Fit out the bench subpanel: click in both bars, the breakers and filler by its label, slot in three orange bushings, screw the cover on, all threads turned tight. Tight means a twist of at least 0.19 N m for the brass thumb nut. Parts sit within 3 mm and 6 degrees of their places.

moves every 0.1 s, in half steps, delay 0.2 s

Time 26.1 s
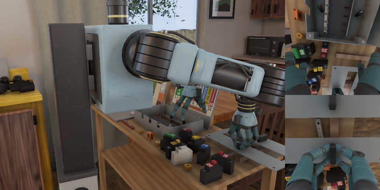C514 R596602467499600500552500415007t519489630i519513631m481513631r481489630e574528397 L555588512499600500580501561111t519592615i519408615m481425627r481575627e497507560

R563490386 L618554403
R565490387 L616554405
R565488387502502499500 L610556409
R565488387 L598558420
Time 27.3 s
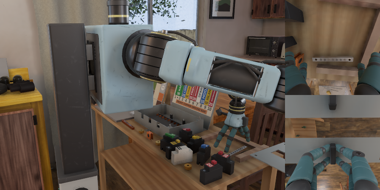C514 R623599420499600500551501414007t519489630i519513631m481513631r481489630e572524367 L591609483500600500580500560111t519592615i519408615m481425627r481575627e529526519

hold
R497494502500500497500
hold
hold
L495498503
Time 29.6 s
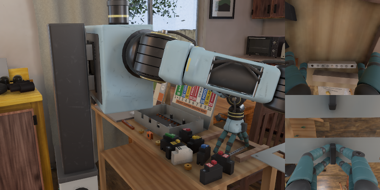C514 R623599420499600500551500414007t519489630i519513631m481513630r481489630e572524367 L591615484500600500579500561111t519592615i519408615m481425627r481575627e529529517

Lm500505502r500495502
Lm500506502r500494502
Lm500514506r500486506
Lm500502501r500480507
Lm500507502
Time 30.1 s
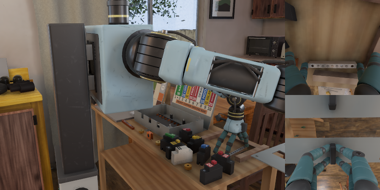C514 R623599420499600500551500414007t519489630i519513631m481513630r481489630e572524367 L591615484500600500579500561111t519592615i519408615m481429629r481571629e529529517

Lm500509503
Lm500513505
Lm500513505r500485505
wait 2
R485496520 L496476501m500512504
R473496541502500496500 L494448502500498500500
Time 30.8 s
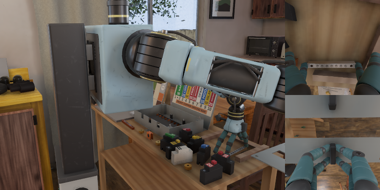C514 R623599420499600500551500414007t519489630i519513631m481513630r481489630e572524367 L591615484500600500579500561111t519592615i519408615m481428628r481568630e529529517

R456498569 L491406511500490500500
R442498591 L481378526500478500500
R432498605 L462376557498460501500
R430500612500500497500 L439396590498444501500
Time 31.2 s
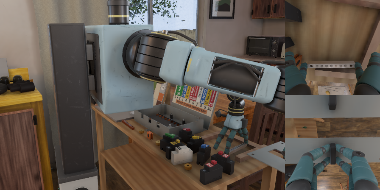C514 R620600426500600500551500414007t519489630i519513631m481512630r481489630e573524370 L591606484500600500577500563111t519592615i519408615m481427627r481567631e528522523

R428500613 L422430617498432501500
R429500614502498496500 L409462634498426501500
R428500613 L403484643500422503500
R430502612502500496500 L403492646500422503500
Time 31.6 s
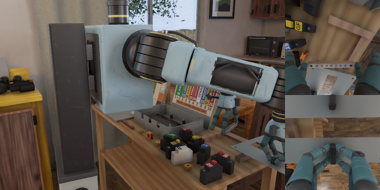C514 R609600444500600500551500414007t519489630i519513631m481512630r481489630e574526380 L582591498501600500555500583111t519592615i519408615m481427627r481567631e519514543

R427502611502500496500 L401496647501422502500e388484590
R430500612 L401498647501422502500
R428500613502500496500 L401500647501422502500
R430502612502500496500 L401500647500422503500
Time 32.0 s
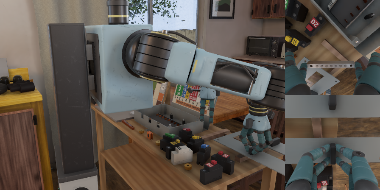C514 R598601462502600500552499414007t519489630i519513631m481512630r481489630e575529393 L568590521501600500516500599111t519592615i519408615m481427627r481567631e500511559

R430506609 L403502646498422501500
R434510604502500496500 L403508643501424502500
R447516580 L411532630501436502500
R462520554 L423556612501450502500
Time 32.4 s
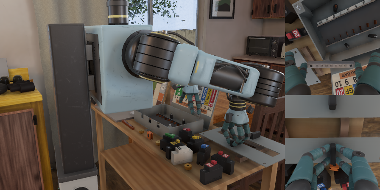C514 R589602478502600500552499414007t519489630i519513631m481512630r481489630e572530405 L554590542501600499479501598111t519592615i519408615m481427627r481567631e485511565

R480516527 L447566577501468502500e464510504
L467562543
L486540518
hold
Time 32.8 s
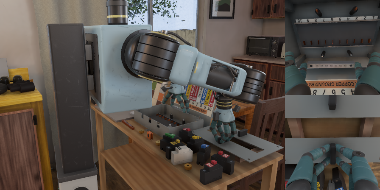C514 R582606490503600500552498414007t519489630i519513631m481512630r481489630e568532416 L541598562500600499449501586111t519592615i519408615m481427627r481567631e471513568

hold
hold
hold
hold
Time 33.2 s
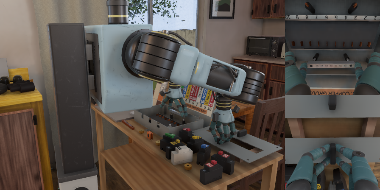C514 R582606490503600500552499414007t519489630i519513631m481512630r481489630e568532416 L540602563500600500448500585111t519592615i519408615m481427627r481567631e471513568

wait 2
L499498496
L500496493
L501496492
Rt500528484i500457463r500541466 L501496494
hold
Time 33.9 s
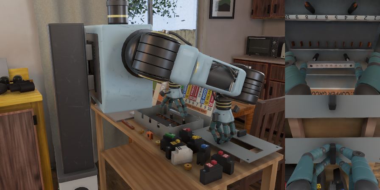C514 R582606490503600500552499414007t519489630i519513631m481512630r481489630e568532416 L540602563500600500448500585111t519592615i519408615m481427627r481567631e472513568

hold
hold
L497502500500502500500
L496504501
L496508501
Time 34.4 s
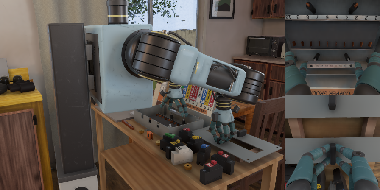C514 R582606490503600500552499414008t519489630i519512631m481512630r481489630e568532416 L541602563500600500448500585111t519592615i519408615m481427627r481567631e472513568

L497512500
L498514497
L498516497
L498518497
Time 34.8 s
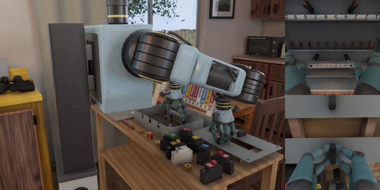C514 R582606490503600500552499414008t519489630i519512631m481512630r481489630e568532416 L541604563500600500449500586111t519592615i519408615m481427627r481567631e472514568

L498520497
L499518498
L499518498
L499518498
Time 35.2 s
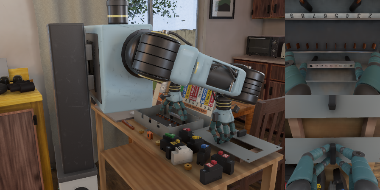C514 R582606490503600500552499414008t519489630i519512631m481512630r481489630e568532416 L540607563500600500449500586111t519592615i519408615m481426627r481567631e473515568

L499520498500500500500
hold
hold
L499504498
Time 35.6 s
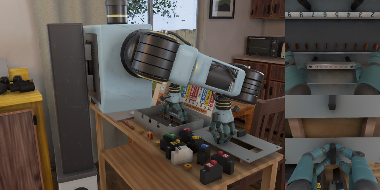C514 R581606490503600500552499414008t519489630i519512631m481512630r481489630e568532416 L541608563500600501449500586111t519592615i519408615m481425626r481569630e474516568

L499496498
L499492498
L499488498
hold
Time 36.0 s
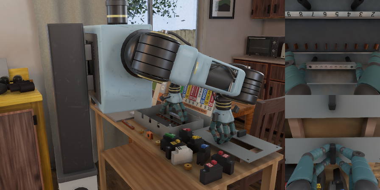C514 R582606490503600500552499414008t519489630i519512631m481512630r481489630e568533416 L541608563500600500449500586111t519592615i519408615m481425626r481568630e473516568

hold
hold
hold
hold
hold
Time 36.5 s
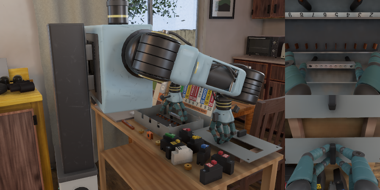C514 R582606490503600500552499414008t519489630i519512631m481512630r481489630e568532416 L540608563499600500449500586111t519592615i519408615m481426626r481567631e473515568

L498494497m500494497r500512494
Lm500491495r500518490
Lm500488493r500518490
Lm500495497r500510494
Lm500501501r500499500
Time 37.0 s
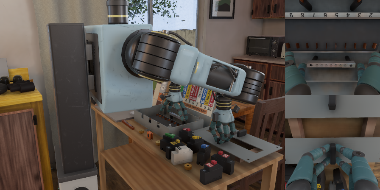C514 R582606490503600500552499414008t519489630i519512631m481512630r481489630e568532416 L541607563500600500449500586111t519592615i519408615m481421624r481578626e473515568

Lm500505504r500495503
Lr500495503
Lr500497502
Lm500502501
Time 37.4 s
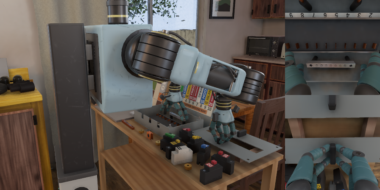C514 R582606490503600500552499414008t519489630i519512631m481512630r481489630e568532416 L540607563500600500449500586111t519592615i519408615m481420624r481580624e473515568

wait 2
R499500498 L494484492
R499504498 L486466483
R499506498 L466444463
R498506497 L446428442
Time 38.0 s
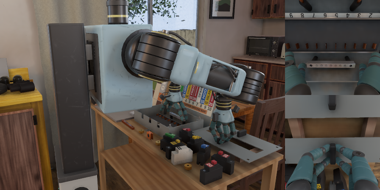C514 R582607490503600500552499414008t519489630i519512631m481512630r481489630e568533416 L540606563500600500449500586111t519592615i519408615m481422625r481578625e472515568

R498504497 L428422424
R498502497 L420422412
L417428412
R499500498 L423438417
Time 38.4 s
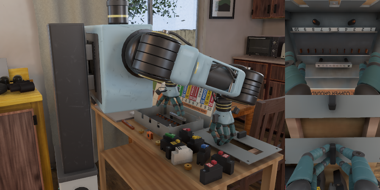C514 R582608490503600500552499414008t519489630i519512631m481513630r481489630e567533416 L534597556500600500449500586111t519592615i519408615m481422625r481578625e463513568

L439452435
L458466451
R499500498 L475480471
hold
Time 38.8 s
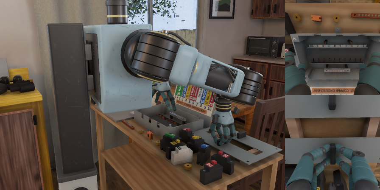C514 R582608490503600500552499414007t519489630i519512631m481513630r481489630e567533416 L521586542501600501449500586111t519592615i519408615m481422625r481578625e450512567

hold
hold
hold
R499496498
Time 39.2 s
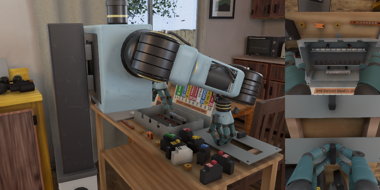C514 R582608490503600500552499414007t519489630i519512631m481512630r481489630e567533416 L519584540500600500449500586111t519592615i519408615m481422625r481578625e449511566

hold
hold
hold
R498496497
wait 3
Rt500526486i500458465m500458467r500539469
R499498498500500500500t500513494i500476487m500477488r500522488
Rt500499500i500501500m500501500r500499500
Rt500498500i500502500m500502500r500498500
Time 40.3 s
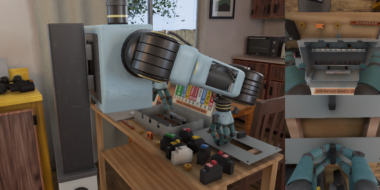C514 R581608490503600500552499414008t519489631i519513631m481513630r481489630e567533416 L519584540500600500449500586111t519592615i519408615m481422625r481578625e449511566

Rt500496500i500504500m500504500r500496500
Rt500492500i500507500m500507500r500492500
Rt500492500i500508500m500508500r500491500
Ri500505500m500505500r500494500
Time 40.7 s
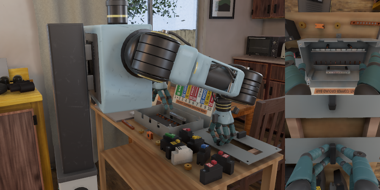C514 R581608490503600500552499414017t519484631i519517631m481517631r481484631e567533417 L519584540500600500449500586111t519592615i519408615m481422625r481578625e449511566

Rt500498500i500502500m500502500
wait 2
R498484494
R496466488
R488436469
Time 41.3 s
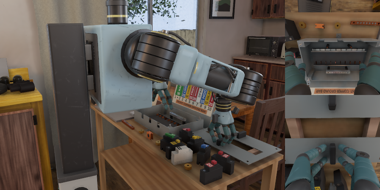C514 R581608490503600500552499414027t519478631i519522631m481522631r481479631e567533417 L519584540500600500449500586111t519592615i519408615m481422625r481578625e449511567

R478412449
R467402423500500503500
R460402406
R454412398498500504500
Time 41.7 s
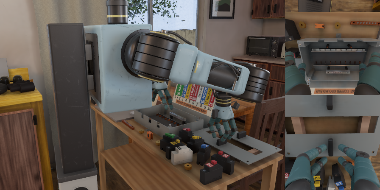C514 R580600487503600501552499414027t519478631i519522631m481522631r481479631e571530411 L519584540500600500449500586111t519592615i519408615m481422625r481578625e449511566

R457424403498500504500
R464442422
R475460444
R484478467
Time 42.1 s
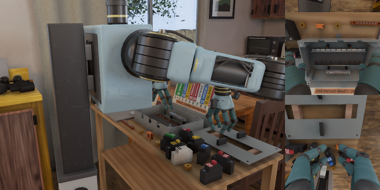C514 R573584471502600501552500414027t519478631i519522631m481522631r481479631e576523392 L519584540500600500449500586111t519592615i519408615m481422625r481578625e449511566

hold
hold
hold
hold
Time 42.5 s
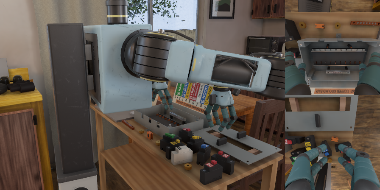C514 R570581465501600500552500414027t519478631i519522631m481522631r481478631e576522389 L519584540500600500449500586111t519592615i519408615m481422625r481578625e449511567

B500502500
B499509501
B497518501
B495528502
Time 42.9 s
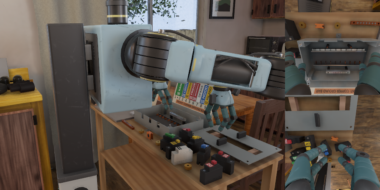C514 R570581466501600500552500414027t519478631i519522631m481522631r481478631e576522390 L518584541500600500449500586111t519592615i519408615m481422625r481578625e448511568

B494536503
B493544504
B491550504
B490555504
